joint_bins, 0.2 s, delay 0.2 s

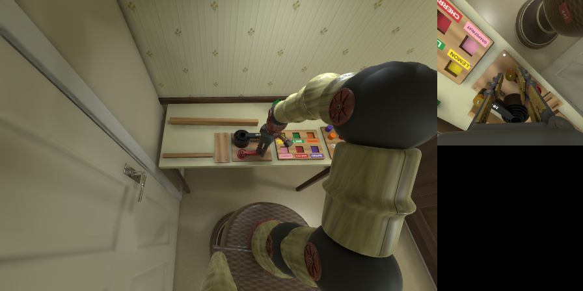R joints -2 -3 44 108 0 31 -50, 447 14 74, -1 0 -100, -79 62 1, 34. Torso joints 249. Camera 40 198 861, 46 4 -89, 10 -100 0

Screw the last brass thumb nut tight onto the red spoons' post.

128 128 127 128 130 128 48 28 128
